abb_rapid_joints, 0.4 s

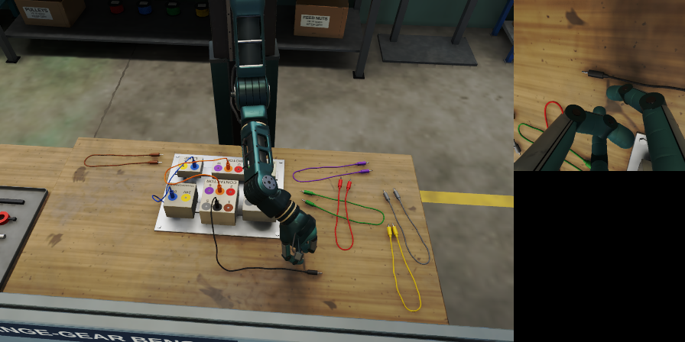R joints 0 26 54 57 -56 102, 595 115 899, 17 25 -95, -54 -78 -31, 30, tips 0 30 107, 17 10 153, -18 10 152. Torso joints 829. Base. Camera 1090 -55 1866, -63 5 -77, 8 100 0
MoveAbsJ [-0.2,26.4,54.3,57.2,-55.6,101.5], vmax, fine, tool0;
g_MoveTo 29.9;
Set_thumb [0.0,29.7,106.5];
Set_index [17.1,9.9,152.6];
Set_middle [-17.6,10.2,152.0];
Set_torso [829.1];
Set_base [0.0,0.0,0.0];

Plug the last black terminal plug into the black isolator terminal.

MoveAbsJ [-0.9,26.1,54.7,57.1,-55.5,101.8], vmax, fine, tool0;
Set_thumb [0.0,29.8,106.5];
Set_index [16.5,9.5,152.1];
Set_middle [-17.7,9.8,152.1];
Set_base [1.0,0.0,-0.2];
